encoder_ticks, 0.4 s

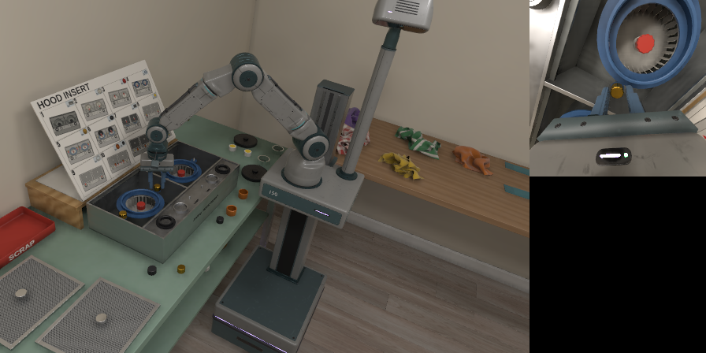R joints 48 43 -7 95 8 43 -96, 390 -441 939, 1 0 -100, 60 -80 0, 30. Torso joints 592. Base. Camera 1362 277 1834, -79 -26 -56, -41 90 16
2597,2536,1968,3126,2135,2533,956,30,592,0,0,2048

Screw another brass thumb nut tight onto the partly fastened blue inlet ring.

2634,2537,2018,3127,2084,2527,797,30,591,0,0,2048
